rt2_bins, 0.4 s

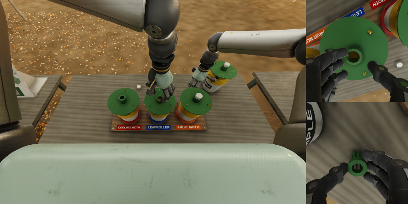R 586 -297 55, 0 0 -100, -76 65 0, 29, tips 0 -23 145, 23 18 147, 0 23 148, -23 18 147. L 385 -30 242, -1 -1 -100, 50 86 -2, 42, tips 0 28 145, 23 -24 146, 0 -32 147, -23 -23 146. Base. Head 0 60. Camera 122 -2 627, 50 0 -87, 0 -100 0

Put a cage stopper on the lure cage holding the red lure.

0 128 128 128 128 128 128 227 128 132 126 128 127 128 128 126 127 128 127 128 178 158 136 128 128 128 155 128 130 128 128 126 128 128 129 128 128 126 128 128 128 128 128 128
